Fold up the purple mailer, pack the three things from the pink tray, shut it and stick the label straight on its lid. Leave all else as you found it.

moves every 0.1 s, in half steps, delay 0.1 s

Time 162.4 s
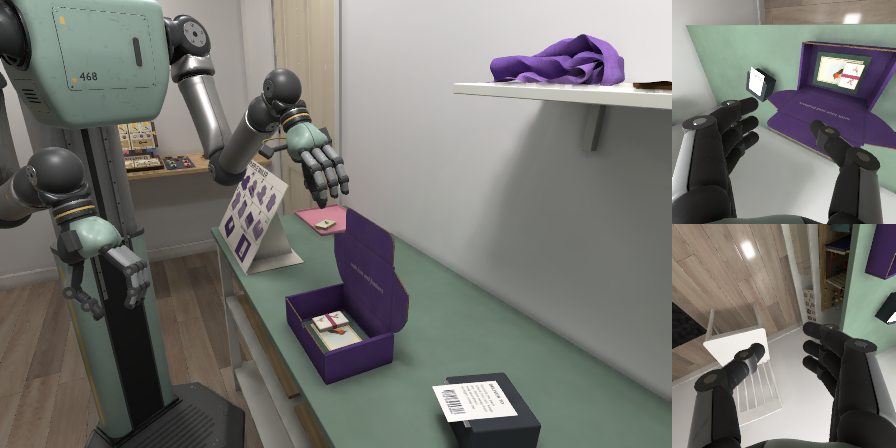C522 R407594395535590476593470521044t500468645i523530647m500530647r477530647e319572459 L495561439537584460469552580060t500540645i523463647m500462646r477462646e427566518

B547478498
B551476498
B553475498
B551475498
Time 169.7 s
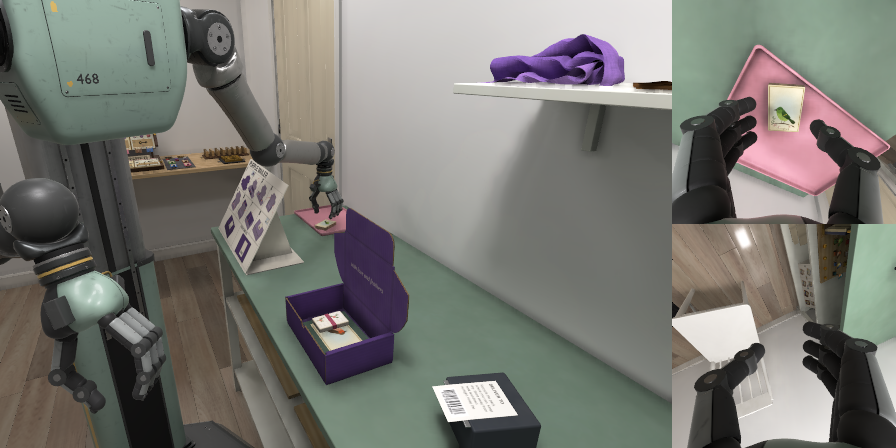C522 R432595348534591476593470520044t500468645i523530647m500530647r477530647e345572414 L490634621500600499416501555062t500540645i523460646m500460646r477460646e450557543

L499534498
L498518497
hold
hold
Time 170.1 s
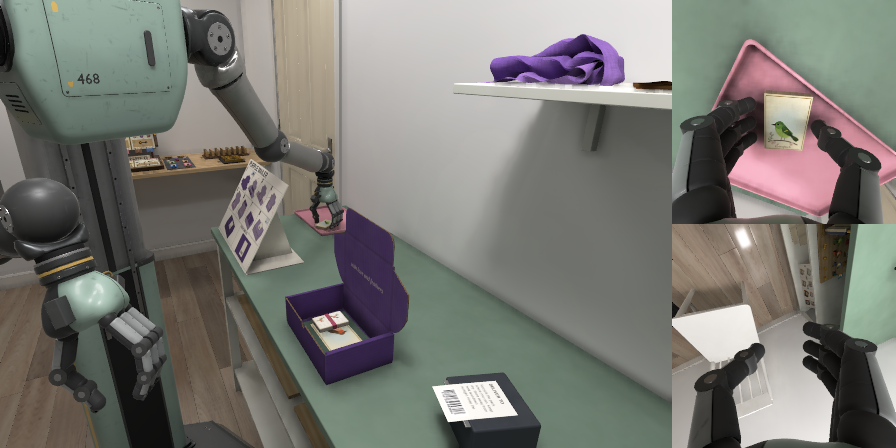C522 R432595348534591475593470520044t500468645i523530647m500530647r477530647e345572414 L490644621500600499416500554064t500541645i523460646m500460646r477460646e452555545

hold
Lt500498500i500502500m500502500r500502500
Lt500495500i500505500m500505500r500505500
hold
Lt500495500i500505500m500505500r500505500
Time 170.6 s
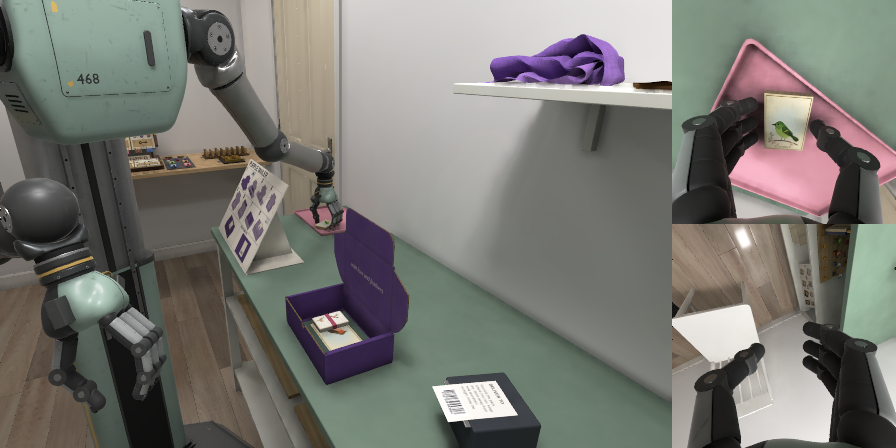C522 R432595348534591475593470520044t500468645i523530647m500530647r477530647e345572414 L490644621500600500416500554059t500539645i523463647m500463646r477463646e452555545

Lt500495500i500505500m500505500r500505500
Lt500495500i500505500m500505500r500505500
Lt500495500i500505500m500505500r500505500
Lt500501500i500501500m500505500r500501500
Lt500497500i500501500m500501500
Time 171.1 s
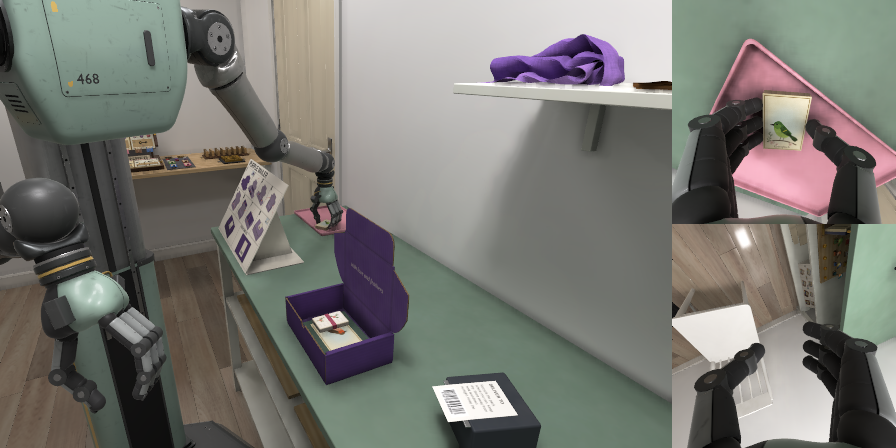C522 R432595348534591475593470520044t500468645i523530647m500530647r477530647e345572414 L490644621500600500416500554049t500535645i523468647m500469647r477468647e452555545

Lt500493499i500502500m500501500r500502500
Lt500489498i500504499m500502499r500504499
Lm500503499
Li500505499m500505499r500506499
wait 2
L497472500r500505499
L499446498498500501500
L505432489497502502500
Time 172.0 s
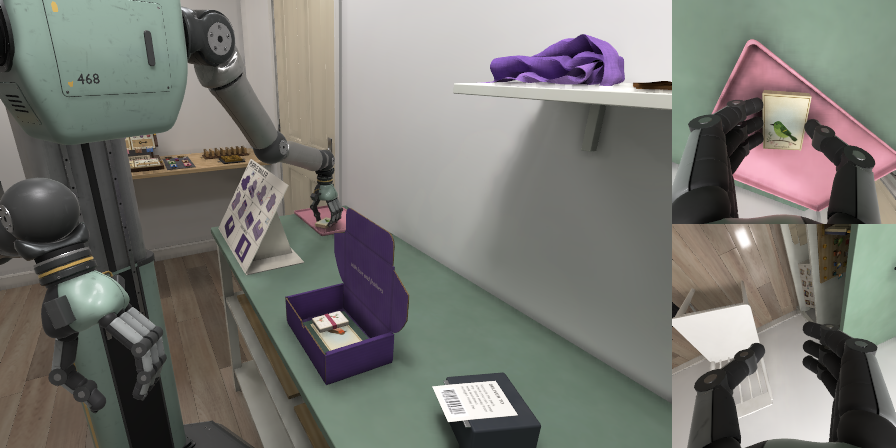C522 R432595348534591475593470520044t500468645i523530647m500530647r477530647e345572414 L490640621500600500416500554048t500534645i523468647m500468646r477468646e452556544

L510422480493502505500
L518412467489502505500
L526408457489504505500
L536412444496506501500
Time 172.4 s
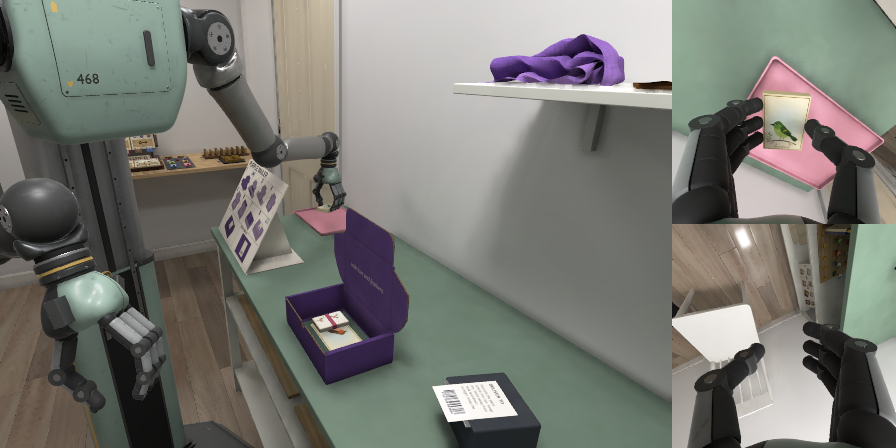C522 R432595348534591475593470520044t500468645i523530647m500530647r477530647e345572414 L493625617497600495417500555048t500534645i523468647m500468646r477469646e451558541

L544418431502506496500
L552430418509508491500
L559438411512508486500
L561442410516508484500
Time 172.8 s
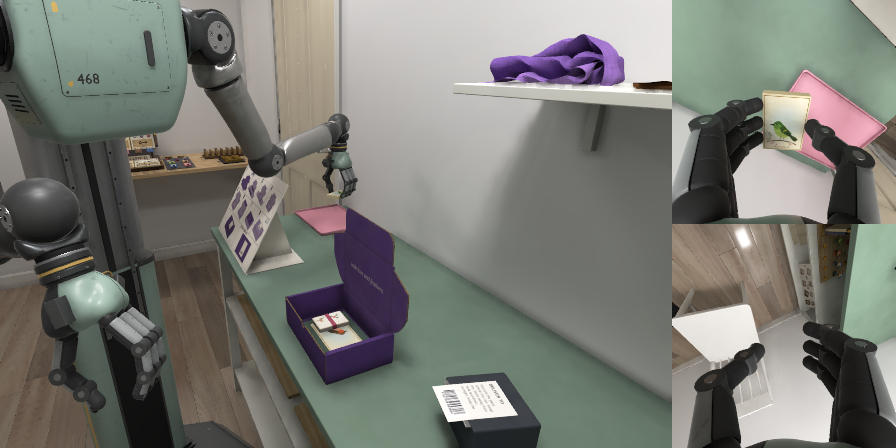C522 R432595348534591475593470520044t500468645i523530647m500530647r477530647e345572414 L505606600501600499420501560048t500534645i523468647m500468646r477469646e450563533

L561444410517510483500e480522451
L557448408516510481500
L550448405513508481500
L547448400510510480500
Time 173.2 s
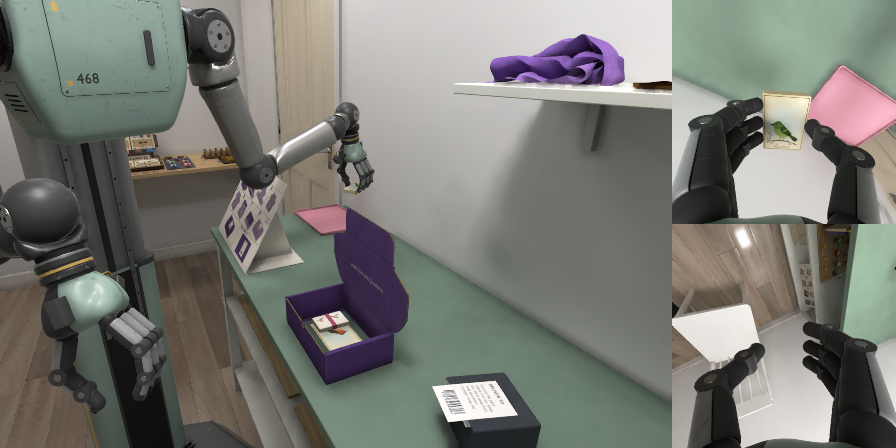C522 R432595348534591475593470520044t500468645i523530647m500530647r477530647e345572414 L518594580515598511425504566048t500534645i523468647m500468646r477469646e446568521

L543450398508510480500
L540452398506510478500
L539452396505510477500
L538454394504512478500
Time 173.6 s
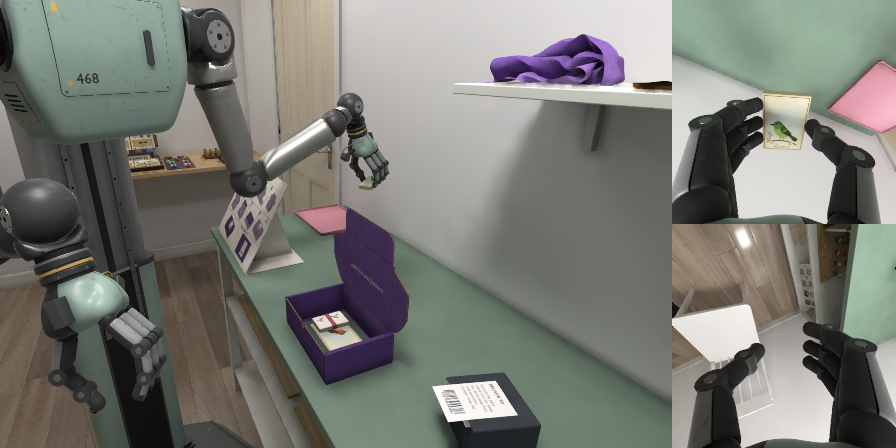C522 R432595348534591475593470520044t500468645i523530647m500530647r477530647e345572413 L529583557531594516431511571048t500534645i523468647m500468646r477469646e441571512

L535454394503512480500
L528456391500510483500
L521460392497512485500
L514464389493512487500e499502491
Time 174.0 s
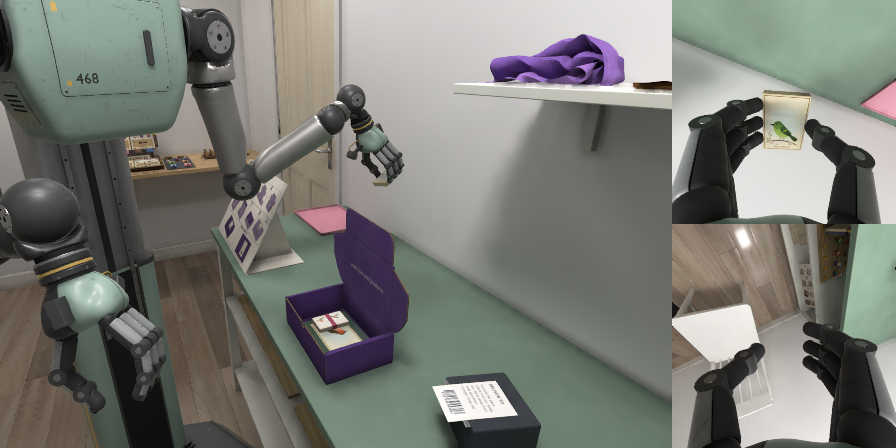C522 R432595348534591475593470520044t500468645i523530647m500530647r477530647e345572413 L536573533545588515439519577048t500534645i523468647m500468646r477469646e437572509

L509466385490512490500e501502492
L505466383489512491500
L505466383489512491500
L502468383489512491500
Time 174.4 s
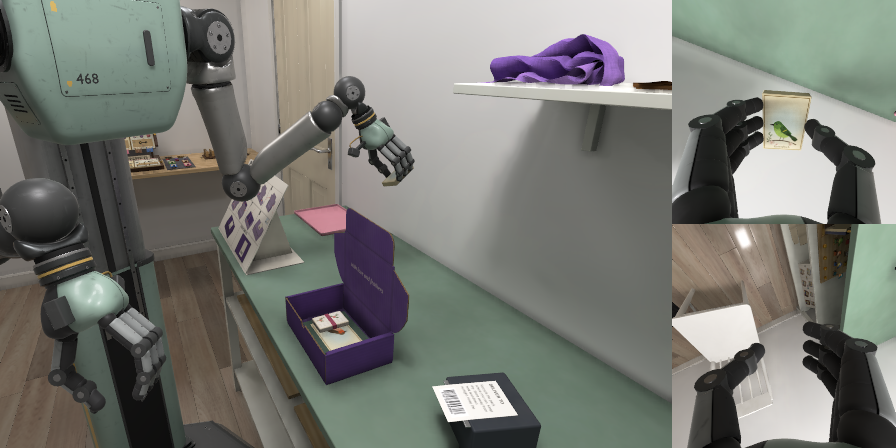C522 R432595348534591475593470520044t500468645i523530647m500530647r477530647e345572413 L539566507553585505447528580048t500534645i523468647m500468646r477469646e437572508

L501470384488512494500
L494474381487512495500
L486480384486512498500
L479484385486512500500
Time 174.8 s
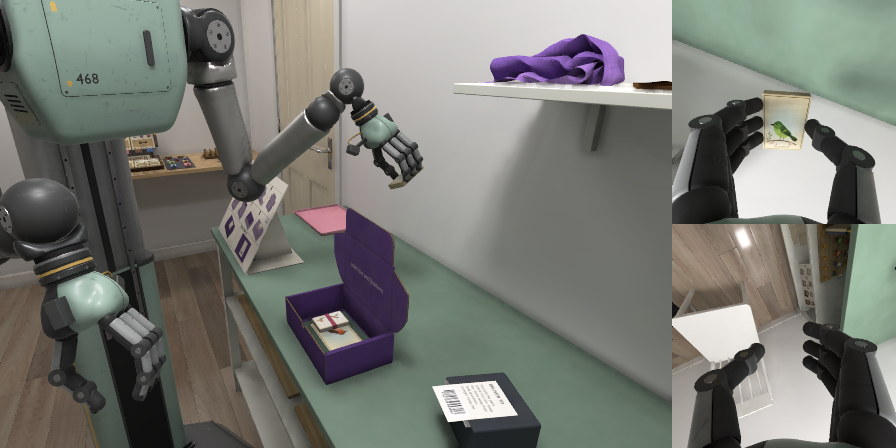C522 R432595348534591475593470520044t500468645i523530647m500530647r477530647e345572413 L538560481556582493456537582048t500534645i523468647m500468646r477469646e441572506

L472486382487514502500
L468490383486514505500
L464494388487512507500
L455502392489512508500
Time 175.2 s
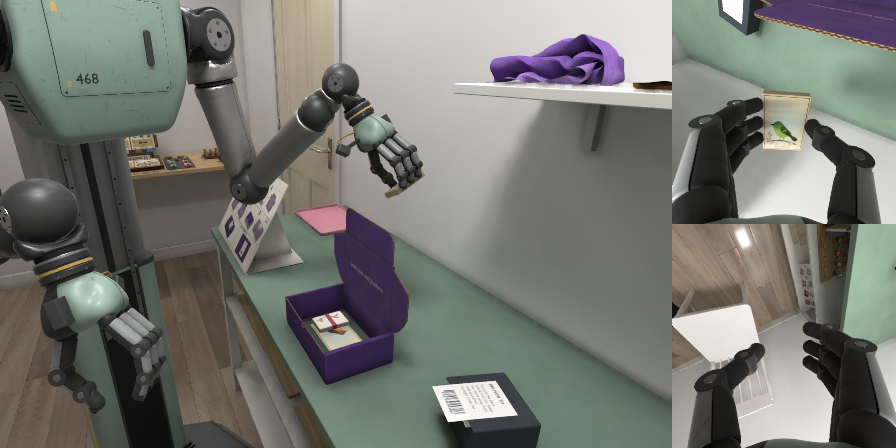C522 R432595348534591475593470520044t500468645i523530647m500530647r477530647e344572413 L533558458554582482462543582048t500534645i523468647m500468646r477469646e444572500

L445510399490512510500
L433516406491510511500
L423524410493510515500
L420528415494512516500
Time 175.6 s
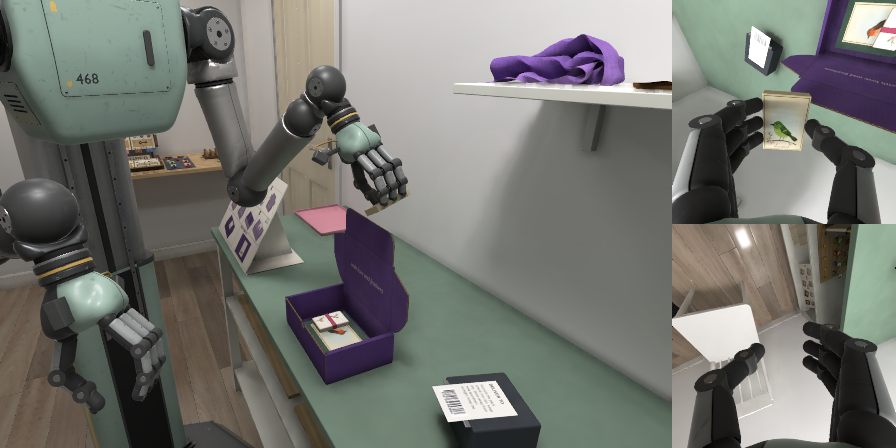C522 R432595348534591475593470520044t500468645i523530647m500530647r477530647e344572414 L519561433544585471465546582048t500534645i523468647m500468646r477469646e444572495

L426526420495510513500
L453516452497506510500
L485504486
hold
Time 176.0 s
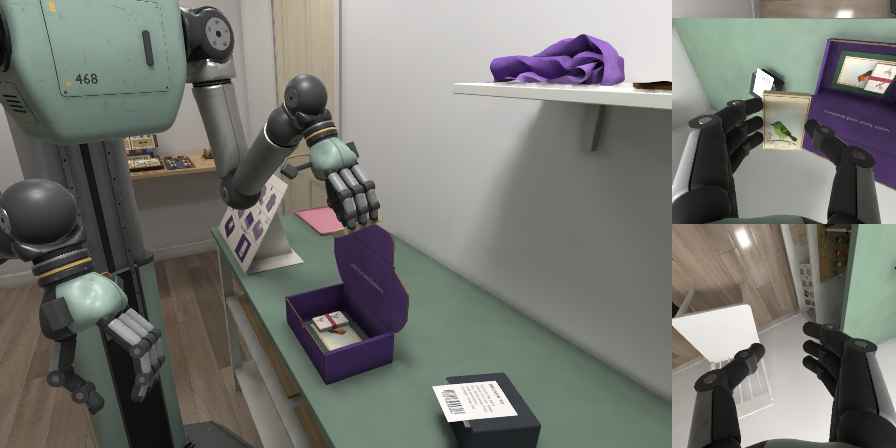C522 R432595347534591476593470520044t500468645i523530647m500530647r477530647e344572414 L507566419536587467466545583048t500534645i523468647m500468646r477469646e441573491

hold
L498498504
hold
L493522507502500503500
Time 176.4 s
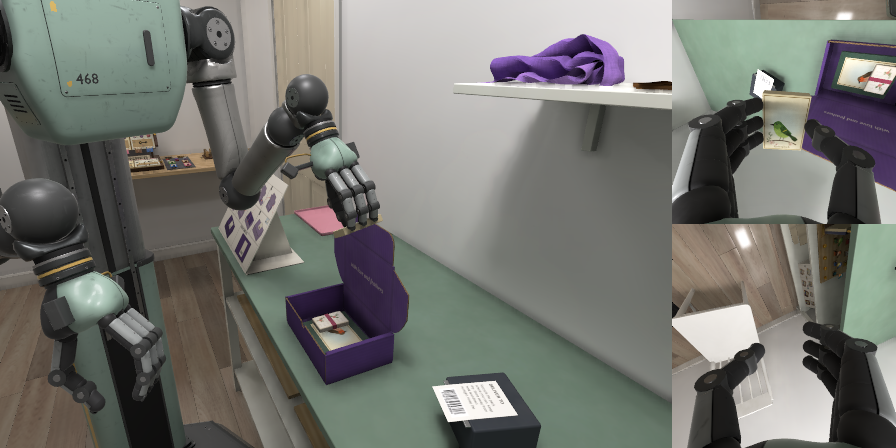C522 R432595348534591476593470520044t500468645i523530647m500530647r477530647e345572414 L507566419535588467466545583048t500534645i523468647m500468646r477469646e440573491

L484564519509500509500
L478594528514500512500
L476602532515500514500
L479600530516500516500
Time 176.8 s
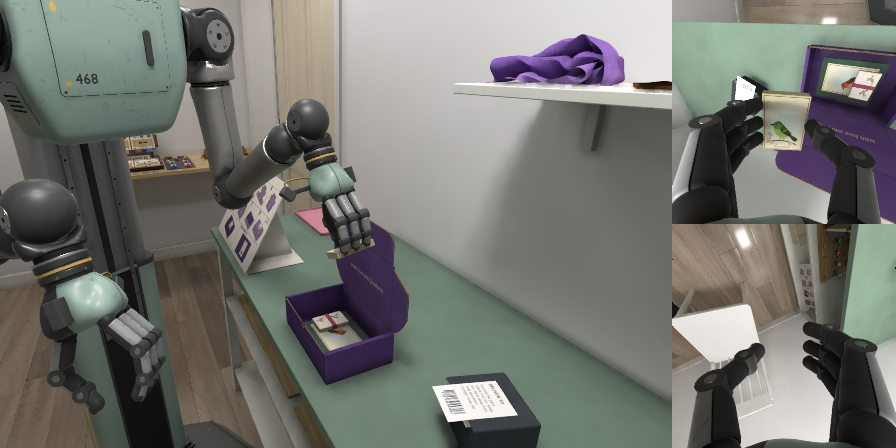C522 R432595348534591476593470520044t500468645i523530647m500530647r477530647e345572414 L504581423529592473463536586048t500534645i523468647m500468646r477469646e435573495

L485600528517500517500
L493600525518500519500
L502602523520500520500
L507602520520500520500
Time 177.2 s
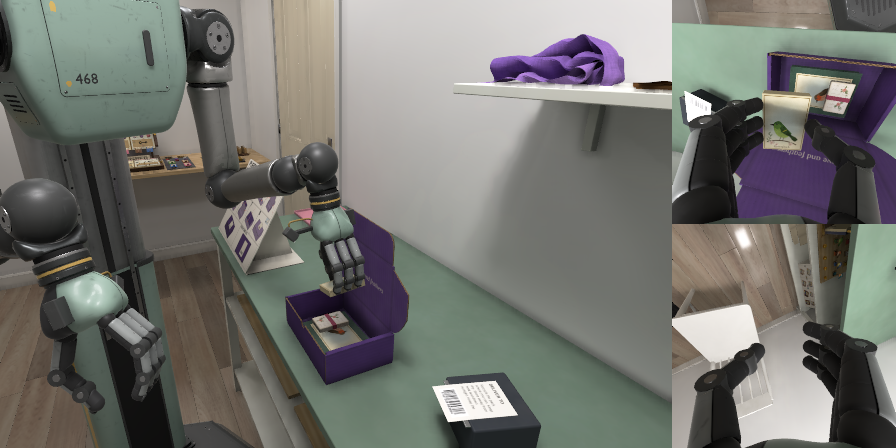C522 R432595348534591476593470520044t500468645i523530647m500530647r477530647e345572414 L501601429517597484460522589048t500534645i523468647m500468646r477469646e429574498

L510598517517500520500
L509588513513500515500
L505578511509500509500
L502564506505500504500
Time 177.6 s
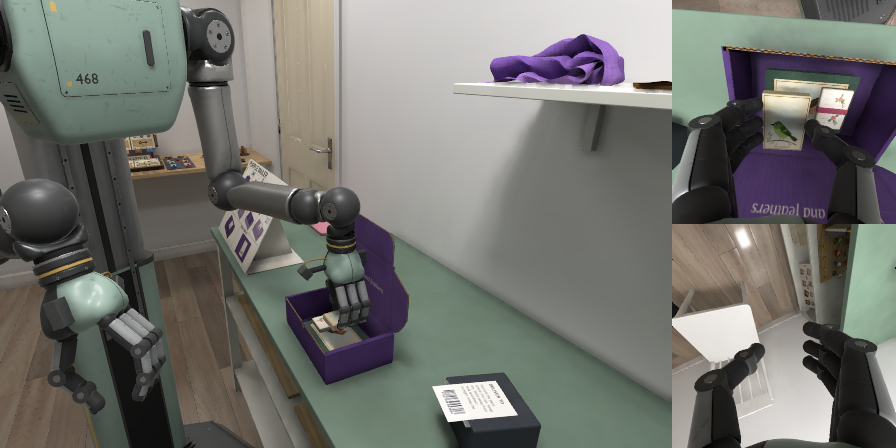C522 R432595348534591476593470520044t500468645i523530647m500530647r477530647e345572414 L503623432503600497458503591048t500534645i523468647m500468646r477469646e432574493

L500552503502500503500
L501540502
L500532500
L498522501
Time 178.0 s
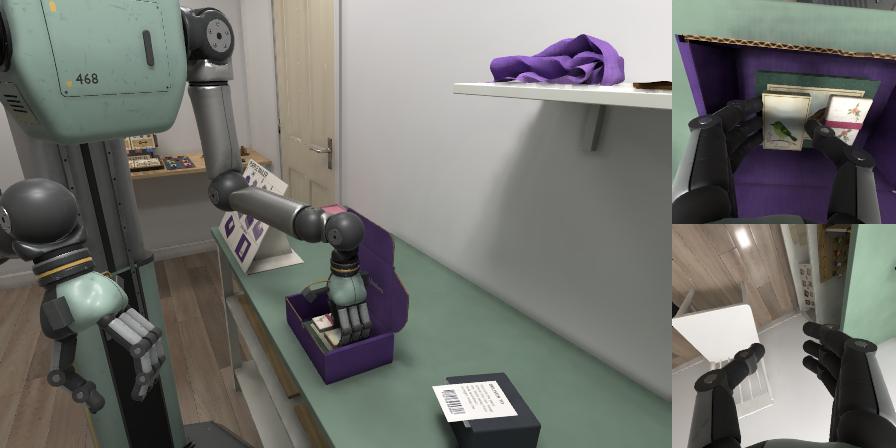C522 R432595348534591476593470520044t500468645i523530647m500530647r477530647e344572414 L504637433500600500458500591048t500534645i523468647m500468646r477469646e433573491

hold
hold
hold
L500498500
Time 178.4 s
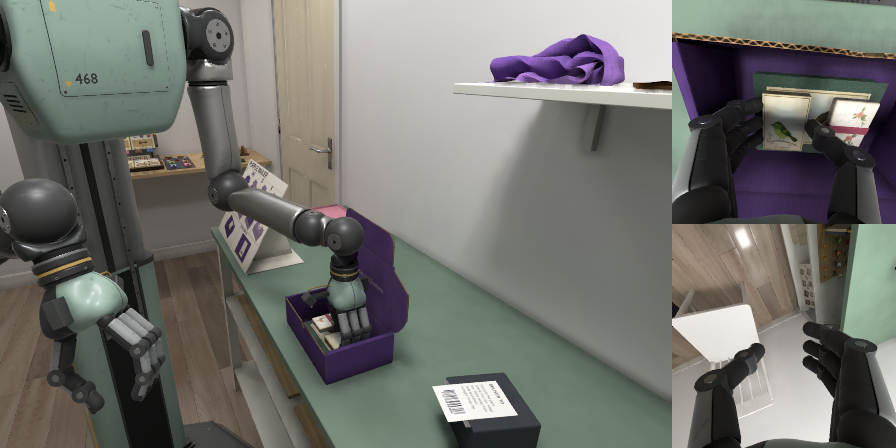C522 R432595348534591476593470520044t500468645i523530647m500530647r477530647e344572414 L503638433500600500458500591048t500534645i523468647m500468646r477469646e433573491

hold
L498500501
hold
L498498501
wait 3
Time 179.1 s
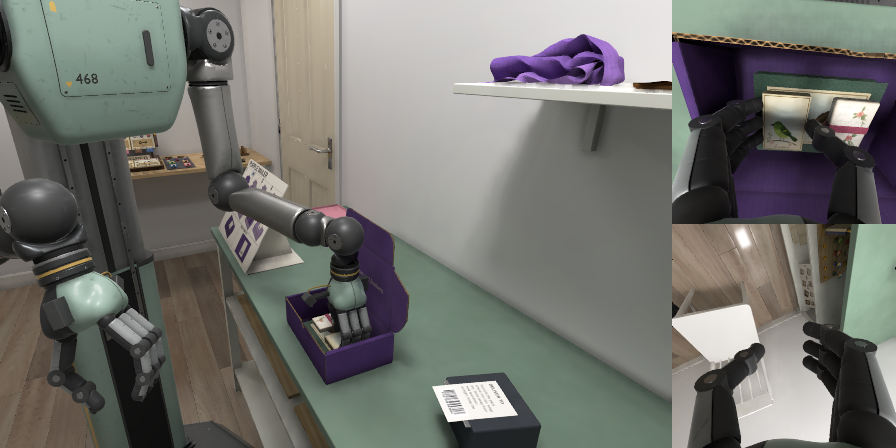C522 R432595348534591476593470520044t500468645i523530647m500530647r477530647e345572414 L504638433500600500458500591048t500534645i523468647m500468646r477469646e433573491

Li500505499
Lt500496500i500503500m500502500r500502500
Lt500501500i500499500m500499500r500499500
hold
Li500499500m500499500r500499500
Lt500501500i500499500m500499500r500499500
Lt500502500i500498500m500498500r500498500
Lt500505500i500495500m500495500r500495500
hold
Lt500503500
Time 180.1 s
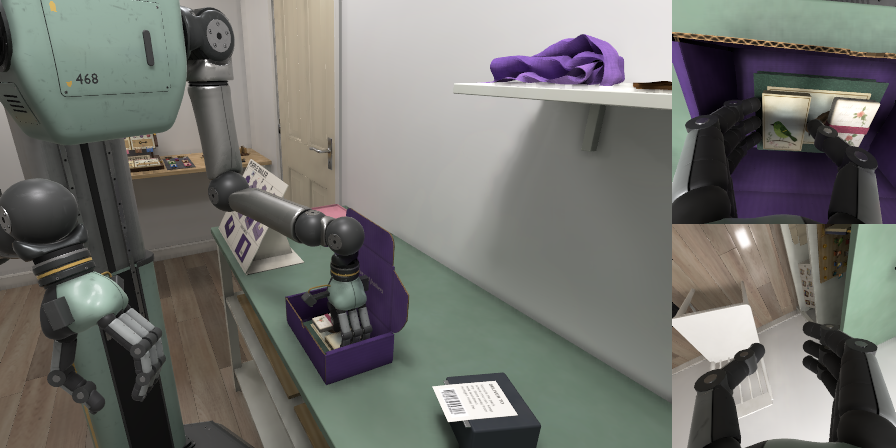C522 R432595348534591476593470520044t500468645i523530647m500530647r477530647e345572414 L504638433500600500458500591056t500538645i523464647m500464646r477464646e433573491

hold
L497470500499500498500
L494424499497500495500
L490392497493500490500
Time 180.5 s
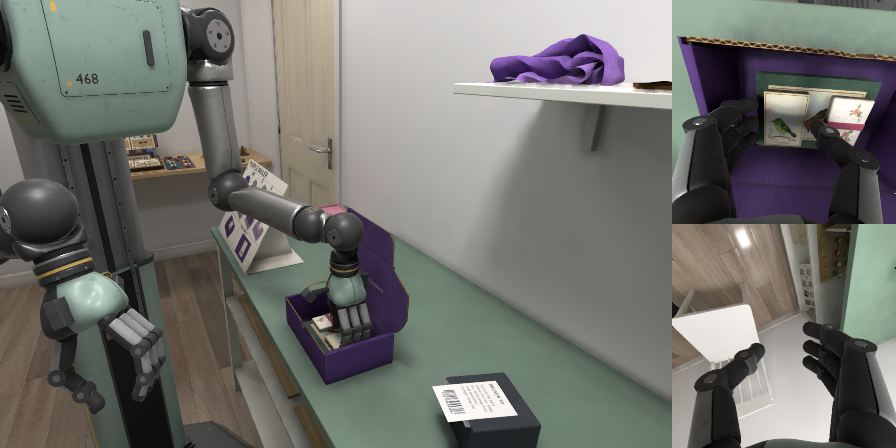C522 R432595348534591476593470520044t500468645i523530647m500530647r477530647e345572414 L503633433501600499458501591059t500540645i523462647m500462646r477462646e433573491

L487384492488500487500
L488386487483500483500
L488388484480500480500
L492386479479500478500
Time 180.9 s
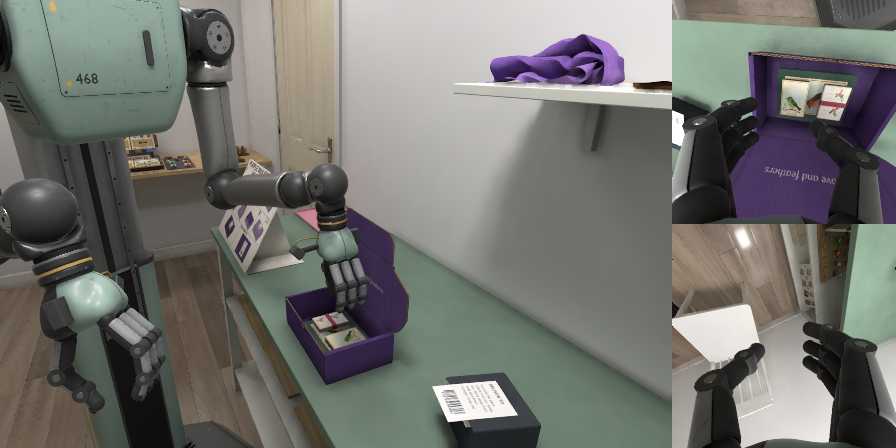C522 R432595348534591476593470520044t500468645i523530647m500530647r477530647e344572414 L501608430513599488459516590060t500540645i523462647m500462646r477462646e430574496

L498388477480500480500
L507390475482500481500
L513390473483500483500
L516390471484500484500
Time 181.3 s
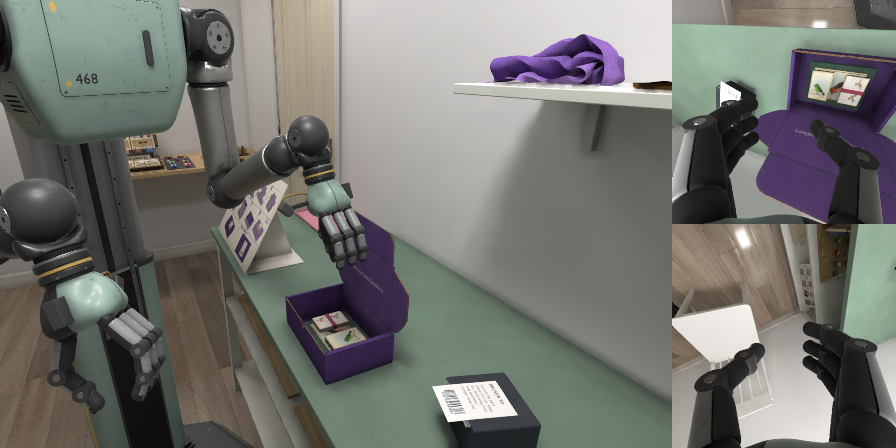C522 R432595348534591476593470520044t500468645i523530647m500530647r477530647e345572414 L502587425526593476462533587060t500540645i523462647m500462646r477462646e430574497

L518390470484500484500
L510420480487500489500
L503466493
hold
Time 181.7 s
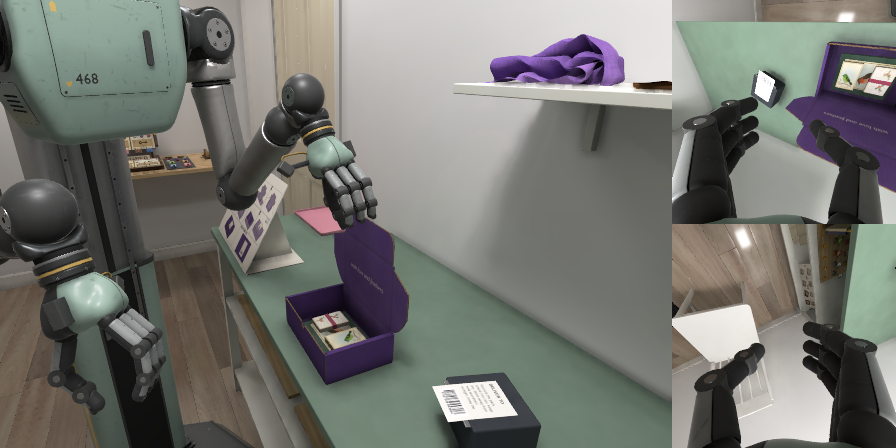C522 R432595347534591476593470520044t500468645i523530647m500530647r477530647e345572414 L506564419536587465467547582060t500540645i523462647m500462646r477462646e438573491

hold
hold
L498498501
B500500501
B499498506
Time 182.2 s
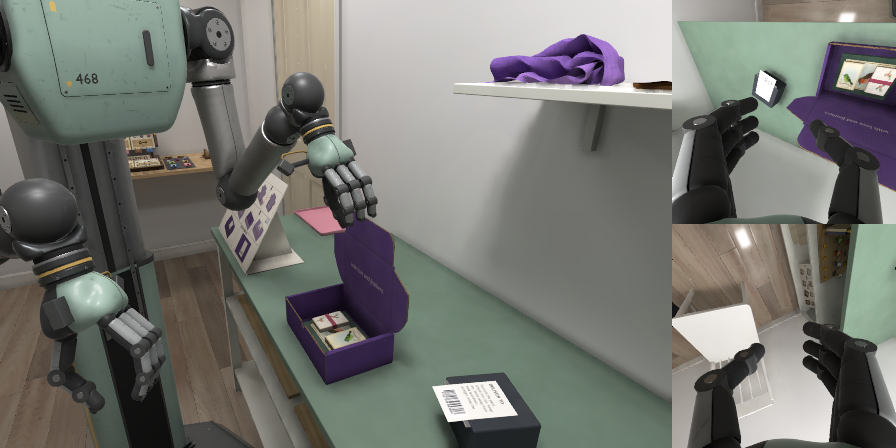C522 R432595348534591476593470520044t500468645i523530647m500530647r477530647e345572414 L506564419536587465466547582060t500540645i523462647m500462646r477462646e438573490

B498496515
B498493526
B497490536
B496487545
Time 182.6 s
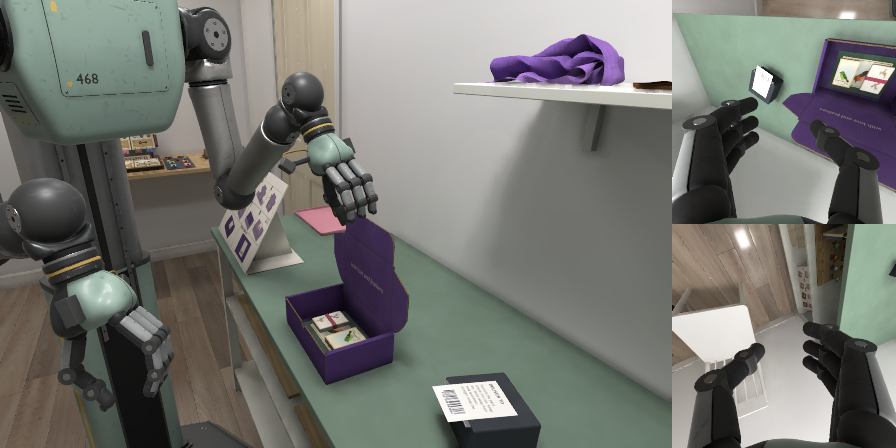C522 R436595349535591477592470524044t500468645i523530647m500530647r477530647e345572411 L506564424537587467463547580060t500540645i523462647m500462646r477462646e436573492

B495485553
B495483561
B495481567
B494480572
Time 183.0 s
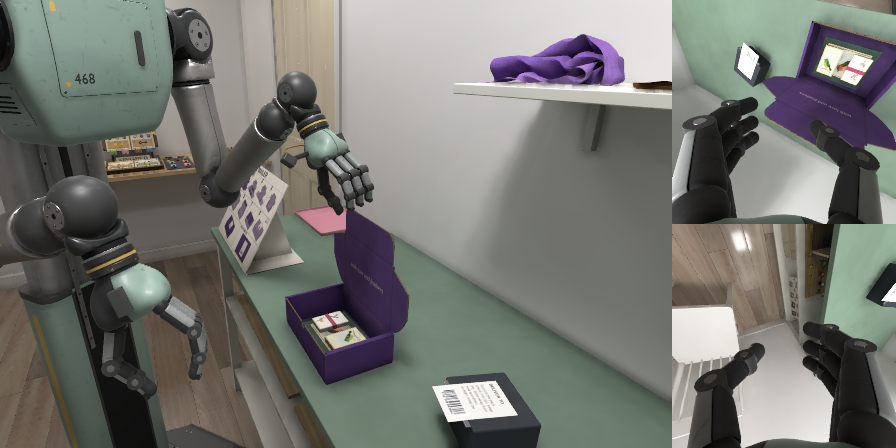C522 R447595356539591483587470538044t500468645i523530647m500530647r477530647e348572402 L505564440542587473451547573060t500540645i523462647m500462646r477462646e424573497

B494480574
B494479577
B494478579
B494478578
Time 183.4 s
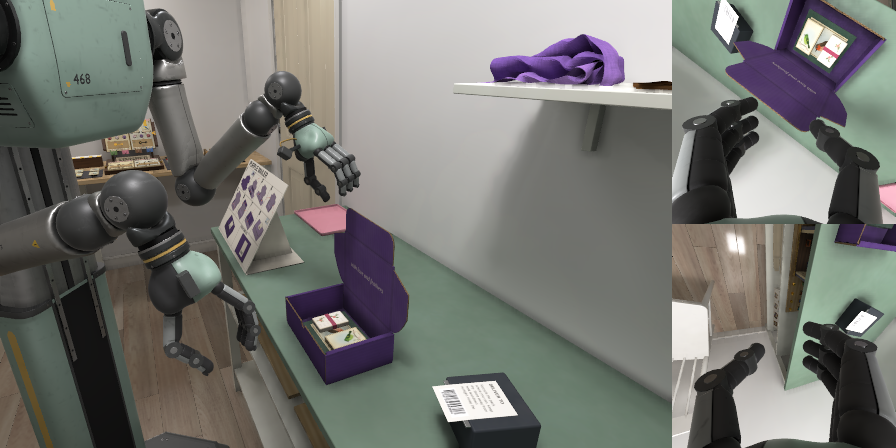C522 R460595366541591491578470555044t500468645i523530647m500530647r477530647e355572391 L499564461546587482437547562060t500540645i523462647m500462646r477462646e408573500

B494478577
B494480572
B494481569
B495483562
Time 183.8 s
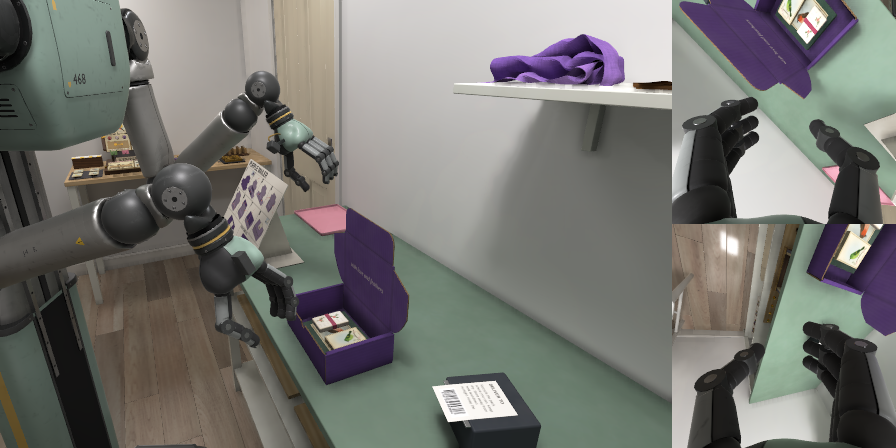C522 R473595384542591502561470574044t500468645i523530647m500530647r477530647e364572381 L487564485550587495423547543060t500540645i523462647m500462646r477462646e390573499

B495485555
B496487547
B497489538
B497492529
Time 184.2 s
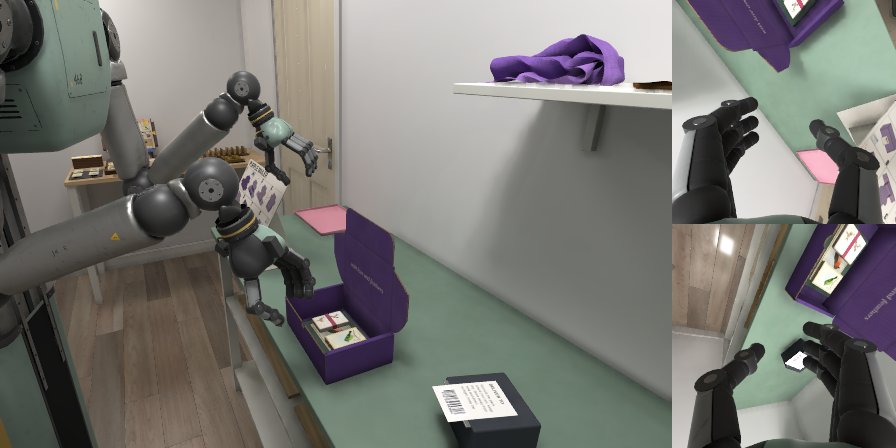C522 R479595397541591509547470583044t500468645i523530647m500530647r477530647e372572375 L475564499550587503417547529060t500540645i523462647m500462646r477462646e377573496

B498495518
B499498508
hold
hold
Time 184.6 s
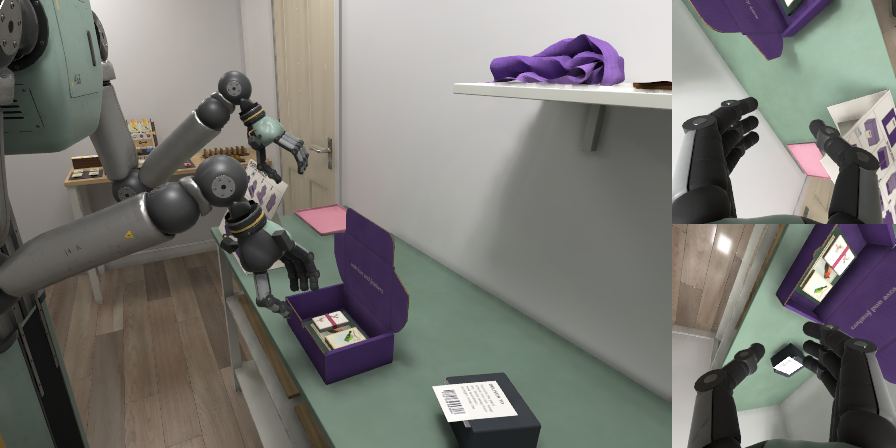C522 R481595402540591512542470586044t500468645i523530647m500530647r477530647e375572374 L470564504549587506415547524060t500540645i523462647m500462646r477462646e373573495

hold
hold
R521494506490474497500t500499500i500501500m500501500r500501500 L512500474515524504500t500499500i500501500m500501500r500501500
R546490513479448494500 L529504450533548510500t500495500i500505500m500504500r500504500
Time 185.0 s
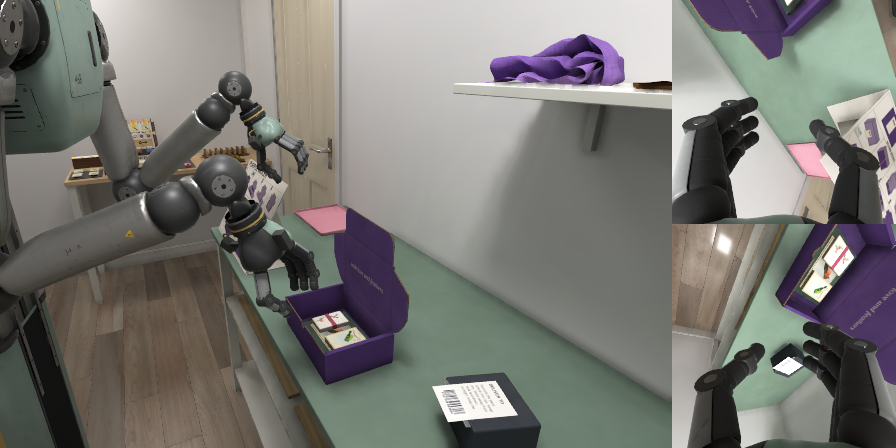C522 R481595402540591512542470586044t500468645i523530647m500530647r477530647e375572374 L470564504549587506415547524060t500540645i523462647m500462646r477462646e373573495

R558490517477438493500 L537506444538556511500m500505500r500505500
R560490517477438493500r500501500 L537506444536556511500t500495500i500505500m500505500r500505500
R555488518475438493500 L533506443536556511500i500501500m500501500r500501500
R552488515475438493500 L529504442536556511500t500491498i500505499m500504499r500504499
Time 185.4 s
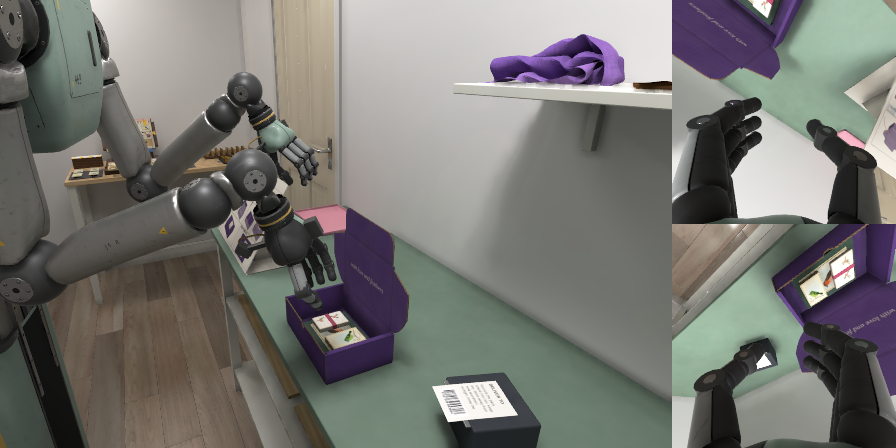C522 R493593406539591515500484599046t500467645i523531647m500531647r477530647e387573386 L478566493546588511430528565051t500536645i523467647m500466646r477467646e381571499

R552488515477438493500 L529502442536556511500t500499500i500501500m500500501r500501500
R554488516475438493500 L531504442535556510500t500494499i500504500m500503500r500503500
R556490516475440493500 L533512451532556511500t500502500i500500501m500501500r500500501
R556490516477440493500 L532520463532558513500m500501500
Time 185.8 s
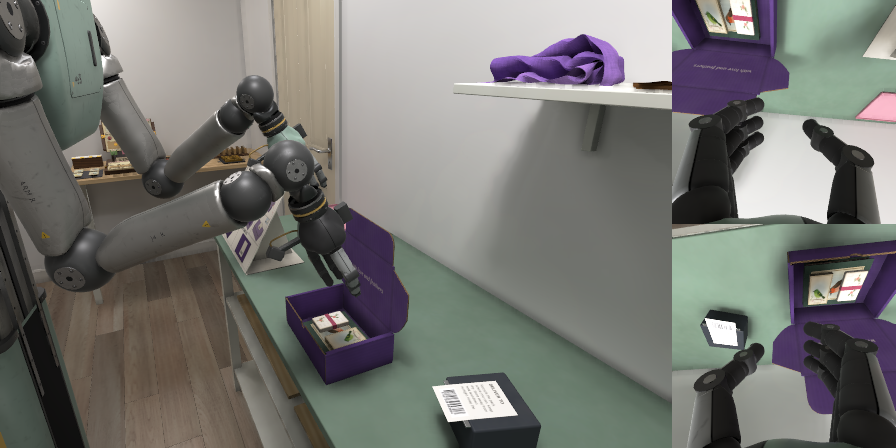C522 R505591410536592516454503589046t500467645i523531647m500531647r477531647e402572393 L485567480544588518463500593045t500531644i523469646m500468647r477469646e391567500

R555488518477438493500 L528532483528558517500t500502501i500499500
R553488518477438493500 L527542502524558519500
R549492516476442495500 L526554518519556522500
R547498518478446496500 L525564528514554525500
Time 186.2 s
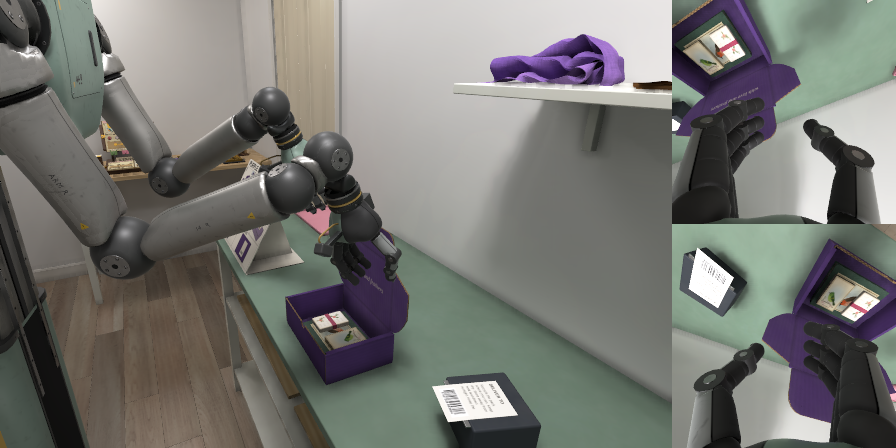C522 R517589414533593516419519556046t500467645i523531647m500531647r477531647e417568397 L492574476541589518508477597046t500532645i523469647m500469647r477469647e396566495

R539512516482454499500 L521570527510546524500
R530528513483462501500 L517570520508538521500
R518542511489474503500 L514566510506528516500
R508552509493484504500 L509560505501516511500
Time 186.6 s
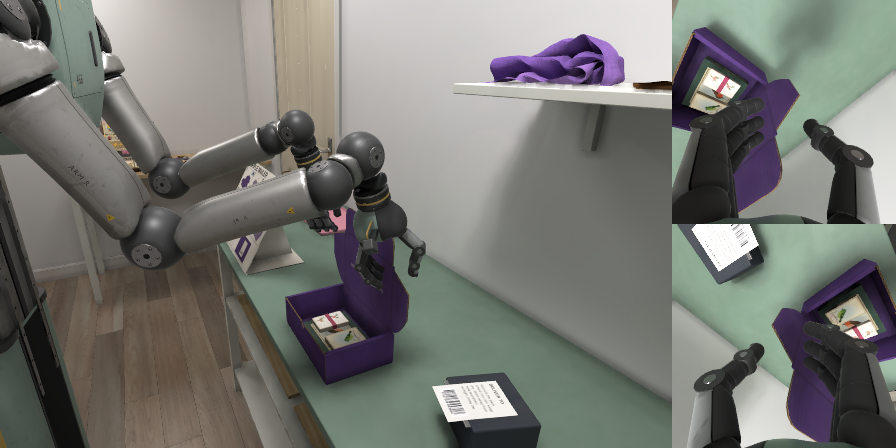C522 R526591417529595514406525523046t500467645i523531647m500531647r477531647e429564394 L497588481531594513542474587046t500532645i523469647m500469647r477469647e398565491

R502552507494492505500 L505554504500508508500
R501546504497496503500 L504548501498504506500
R499526502499498502500 L500528500
R498506501
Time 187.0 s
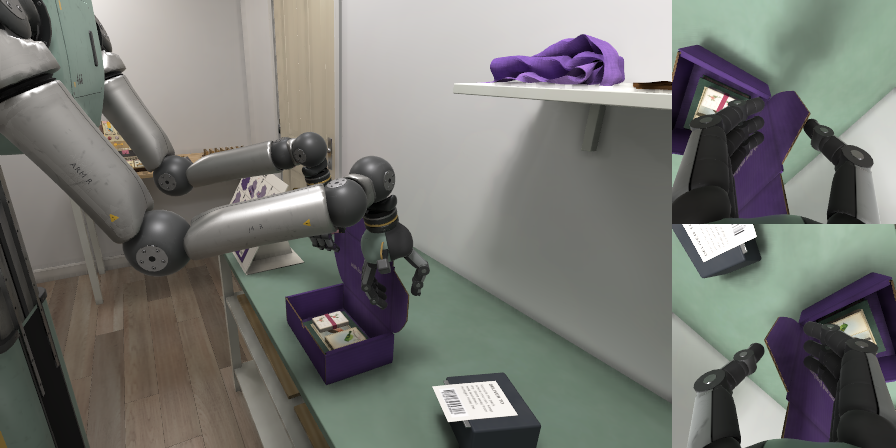C522 R528603419524596511403523511046t500467645i523531647m500531647r477531647e432563388 L499601482524596512555477581046t500532645i523469647m500469647r477469647e400564493

hold
hold
L498498499
hold
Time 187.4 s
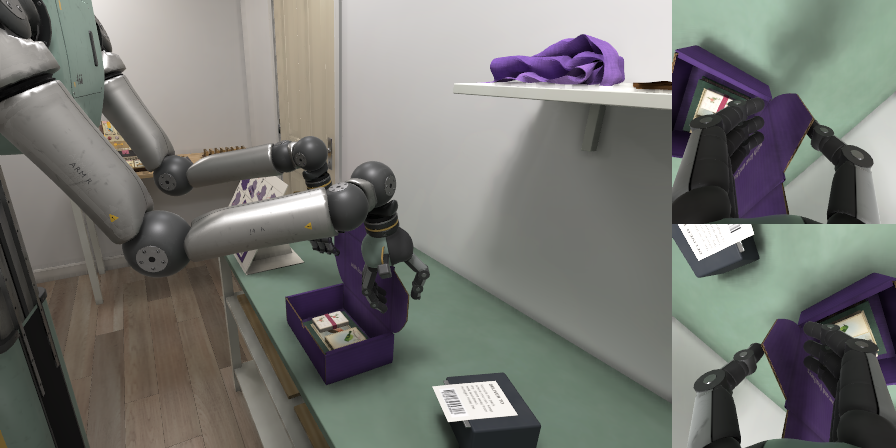C522 R528605419524597511403522510046t500467645i523531647m500531647r477531647e432563388 L499603482523597511555478580046t500532645i523469647m500469647r477469647e400564493

R495498503502508501500t500503500i500496500m500496500r500496500 L499498498498492499500t500496500i500504500m500504500r500504500
R492494506506522502500t500505500i500495500m500495500r500495500 L497496495495478496500t500495500i500505500m500505500r500506500
R490492507507532504500t500505500i500495500m500495500r500495500 L495494494493468496500t500494500i500505500m500505500r500506500
R492492506507536504500t500505500i500495500m500495500r500495500 L497494497491466495500t500494500i500505500m500505500r500506500
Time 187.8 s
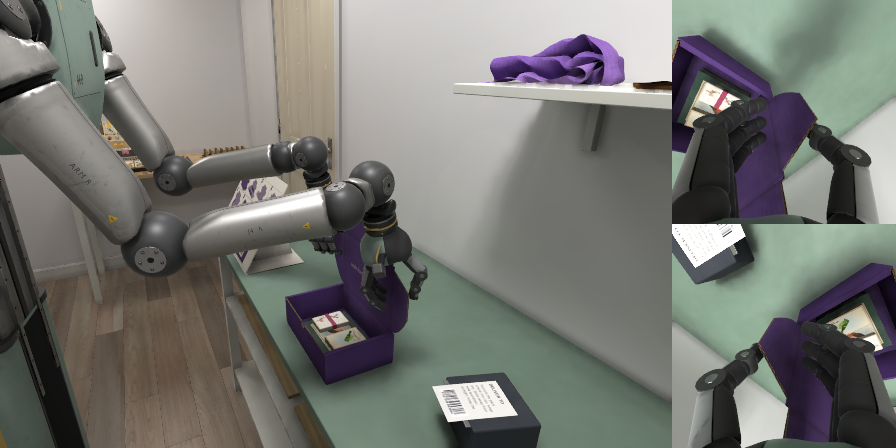C522 R528605420524597511405521522039t500470645i523527647m500527647r477527647e432564389 L499603481523597511545479587039t500529645i523473647m500473647r477473647e400564493

R495494503510536503500t500505500i500495500m500495500r500495500 L495494496491464495500t500497500i500505500m500505500r500506500
R492496498510536503500t500505500i500495500m500495500r500495500 L490496497491466495500t500501500i500505500m500505500r500506500
R487496496510534503500t500505500i500495500m500495500r500495500 L487496494493466496500i500505500m500505500r500501500
R482494497509534505500t500501500i500495500m500495500r500500499 L486496492493464496500i500505500m500505500
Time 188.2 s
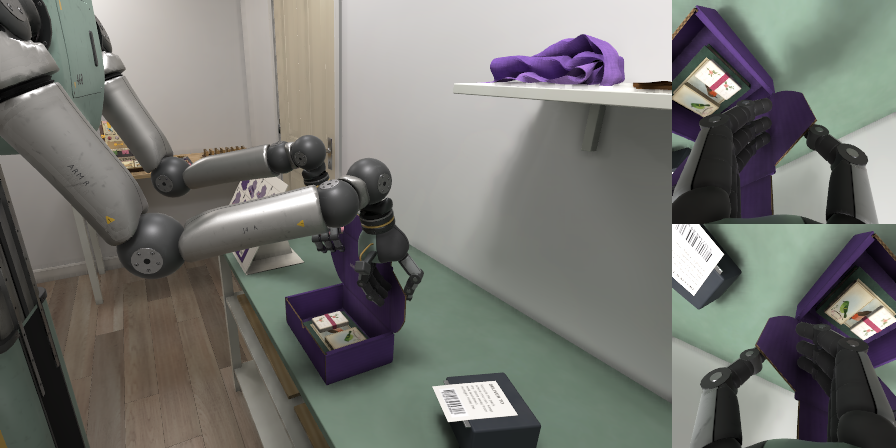C522 R526604420524597511414516548029t500475645i523522647m500522647r477522647e430565389 L498603480524597511520484597031t500527645i523478647m500478647r477477647e398565493

R480494498509536505500t500499500i500495500m500495500r500501500 L484494489491464495500i500505500m500505500
R477496500508536502500i500495500m500495500 L485494487491464495500i500505500m500505500r500501499
R476496503508534502500i500495500m500495500 L488496484490464497500i500505500m500505500
R477496506509534505500i500494500m500495500 L489496482490464497500i500505500m500505500
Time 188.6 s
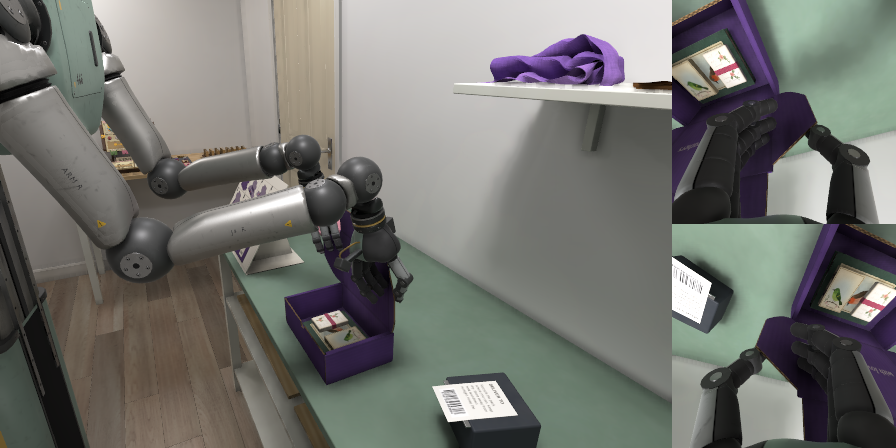C522 R522603419524596511429510570024t500474645i523516647m500516647r477523647e425566390 L496602477523597511493490599027t500529645i523484647m500484647r477476647e396566493

R479498508509532505500i500494500m500495500 L491496481491466495500i500505500m500505500
R480496511508530502500i500494500m500495500 L495496480493470496500i500505500m500505500
R482496513506526502500i500494500m500495500 L497496480495476496500i500506500m500505500
R484498512505520504500t500502500i500494500m500495500 L497496480495480496500t500498499i500506500m500505500
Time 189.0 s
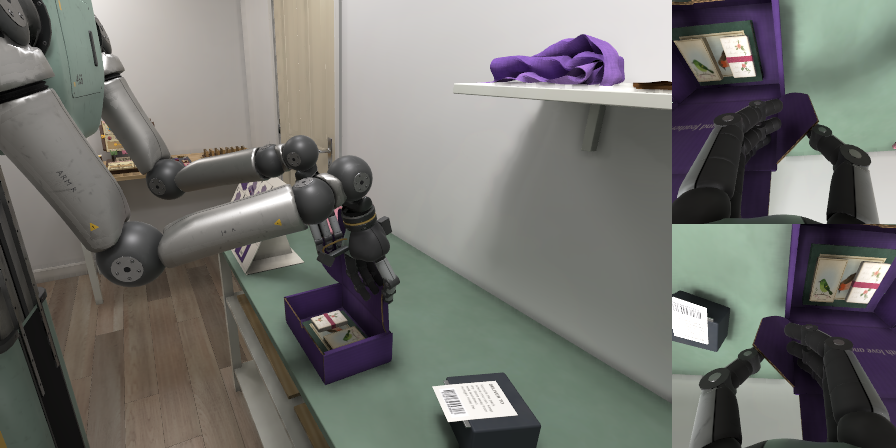C522 R519603421524596511446504584021t500472646i523510647m500511647r477523647e421568389 L494602474523597511471496596024t500531646i523489647m500489647r477477647e396566493

R486498511503516503500m500495500 L499496483495482496500i500505500m500505500
R488496511504514501500t500509497i500498498m500498498r500496499 L500496485497486497500t500491497i500502498m500502498r500503499
R491496510504512501500t500516495i500496497m500496497r500493498 L501496490498490499500t500484495i500504497m500504497r500506498
R493498508502506501500t500520493i500494496m500495497r500491497 L500496492498494499500t500479494i500506497m500505497r500508498
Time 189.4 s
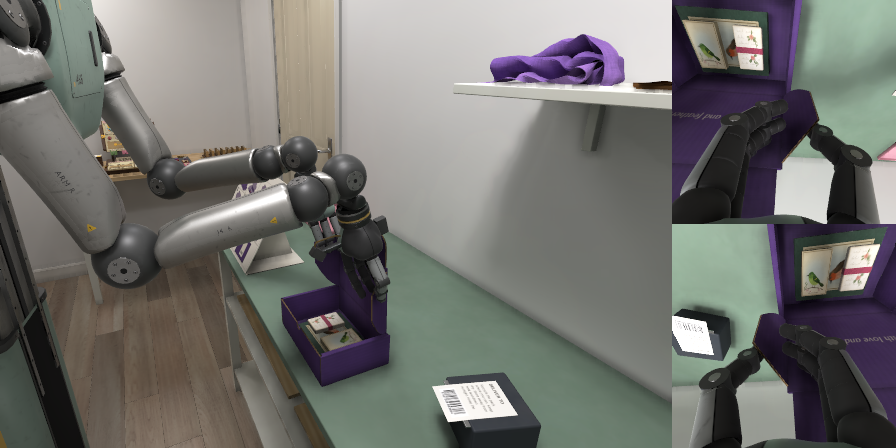C522 R516603423523597511458500591016t500471646i523504647m500505646r477522647e420569389 L494602471523597511458500591019t500531645i523495646m500495646r477478646e396566492

R494498505500502500500 L500496494
Rt500513496i500495499m500495499r500494499 Lt500487496i500504498m500505498r500506499
Ri500496500m500495499 Lt500490497i500504499m500505499r500505499
Rt500509497i500496499m500494498r500496500 Li500504499m500505499r500505499
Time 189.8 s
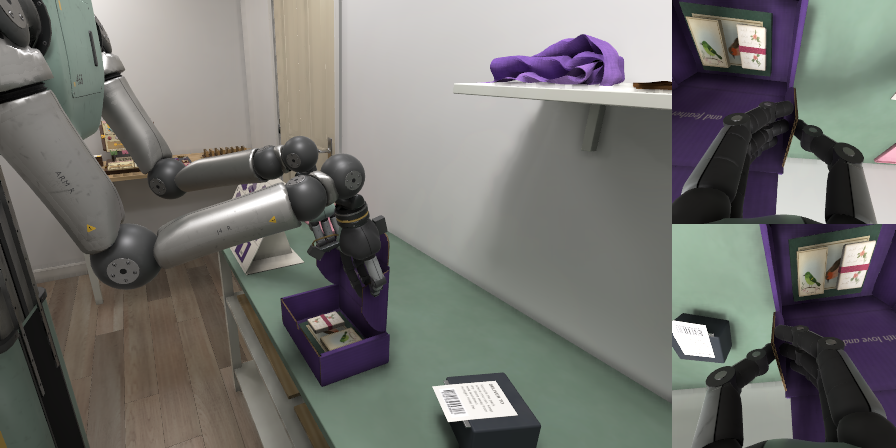C522 R516603423523597511462499592000t500485642i523499644m500502644r477513644e419569389 L494602470523597511455500589000t500516642i523501643m500499644r477487644e397566492

R498498501500500500500t500510497i500495499m500493498 L498498501500500500500t500491498m500506499
Rt500511496i500495498r500497499 Lt500490497i500504499m500507498r500503500
Ri500495498m500493497r500498500 L498498499i500504499
Rt500512496i500494498m500492497r500498500 Lt500489496i500504499m500508497r500502500
